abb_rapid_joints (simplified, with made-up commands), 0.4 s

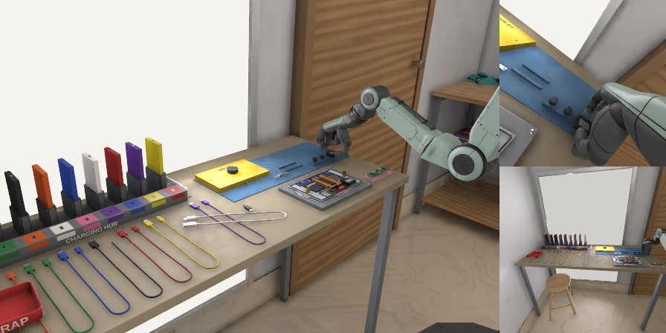R joints 52 12 102 1 -76 -2, 457 -437 820, 2 -1 -100, 64 -76 2, 12, tips 22 34 129, 23 77 131, 8 54 76, -13 52 68. Torso joints 619. Base. Camera 767 991 1388, -2 -92 -39, -100 1 1
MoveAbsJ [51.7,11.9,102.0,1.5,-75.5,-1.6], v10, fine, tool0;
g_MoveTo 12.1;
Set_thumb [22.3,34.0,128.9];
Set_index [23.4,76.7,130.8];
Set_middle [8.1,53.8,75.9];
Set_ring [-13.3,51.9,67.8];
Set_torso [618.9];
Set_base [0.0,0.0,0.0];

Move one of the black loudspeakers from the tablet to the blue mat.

MoveAbsJ [51.9,11.5,99.5,1.4,-72.2,-1.9], v50, fine, tool0;
g_MoveTo 0.0;
Set_thumb [22.5,40.5,126.1];
Set_index [24.5,68.9,128.0];
Set_middle [8.1,53.4,76.2];
Set_ring [-13.3,52.0,67.8];
